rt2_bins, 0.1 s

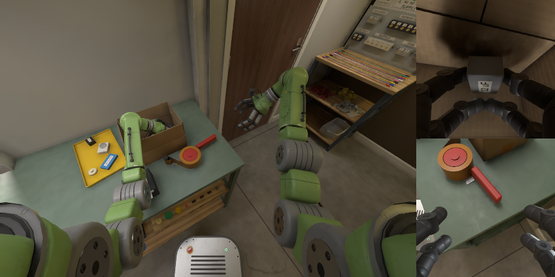R 613 -153 1063, -3 64 -77, 100 5 1, 85, tips 19 -50 147, 18 50 146, -18 50 146, -18 -50 146. L 670 210 914, 47 -45 -76, 70 71 1, 28, tips 18 21 146, 18 -23 146, -18 -7 141, -18 7 141. Base. Head 0 52. Camera 103 -1 1565, 62 0 -79, 0 -100 0

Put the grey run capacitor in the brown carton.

0 128 128 128 128 128 128 83 128 128 128 128 128 128 128 128 128 128 128 128 128 128 128 128 128 128 228 128 131 129 128 123 130 128 123 131 128 133 131 128 128 128 128 128
